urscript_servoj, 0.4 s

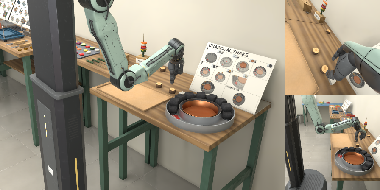R joints 1 14 100 22 -83 -35, 626 83 87, 0 0 -100, 79 61 0, 30, tips 19 22 149, 19 90 150, 8 52 89, -13 48 80. Torso joints 739. Base. Camera -647 -1196 836, 57 70 -43, 78 -63 3
servoj([0.0144, 0.2375, 1.7390, 0.3845, -1.4534, -0.6137])
rq_move(189)
set_thumb([0.019, 0.022, 0.149])
set_index([0.019, 0.090, 0.150])
set_middle([0.008, 0.052, 0.089])
set_ring([-0.013, 0.048, 0.080])
set_torso([0.739])
set_base([0.000, 0.000, 0.0000])

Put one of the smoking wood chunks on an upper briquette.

servoj([0.0143, 0.2433, 1.7550, 0.3836, -1.4722, -0.6061])
rq_move(190)
set_ring([-0.013, 0.048, 0.079])
set_torso([0.702])
set_base([0.000, 0.000, -0.0002])
